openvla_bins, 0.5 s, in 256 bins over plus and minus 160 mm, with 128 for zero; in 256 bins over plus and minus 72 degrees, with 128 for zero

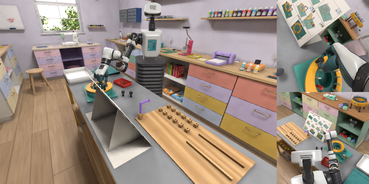R -243 -56 944, -1 89 46, -41 41 -81, 10, tips 16 29 124, 16 64 125, 6 45 62, -10 43 56, -22 41 51. Base. Camera 504, 1 -89 -46

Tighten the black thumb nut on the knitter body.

128 128 128 128 146 138 0 128 128 128 128 128 128 128 128 128 128 128 128 128 128 128 128 128 128
